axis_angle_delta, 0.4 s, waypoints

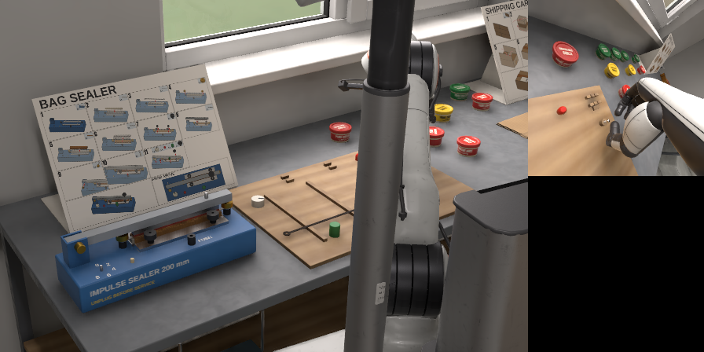R 690 -449 57, -17 -14 -98, 64 -77 0, 4, tips 25 48 154, 26 86 156, 9 62 106, -14 57 94, -30 55 85. Base. Camera -729 631 887, 80 -39 -47, -43 -90 1

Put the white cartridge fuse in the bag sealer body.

position: 0.0 0.0 -3.1; gripper: 0.5; thumb: 0.0 0.0 0.0; index: 0.0 0.0 0.0; middle: 0.0 0.0 0.0; ring: 0.0 0.0 0.0; little: 0.0 0.0 0.0
base: 0.0 0.0 0.0
